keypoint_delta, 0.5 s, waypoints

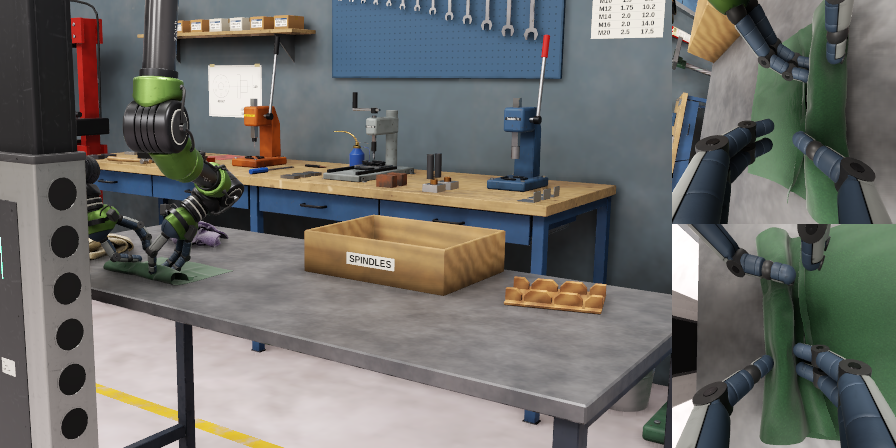R -400 433 1883, -45 89 10, 59 21 78, 22, tips 0 -20 146, 12 19 147, -12 20 146. L -462 410 1958, 72 65 23, -45 70 -56, 20, tips 0 18 145, 12 -19 147, -12 -19 147. Base. Camera 458, 0 17 99, 100 0 0

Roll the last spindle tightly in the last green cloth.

R498492496501503505512502515t500496500i500504500m500503500 L500501500496506496503496504t500507502i500500500m500500500 B500500500
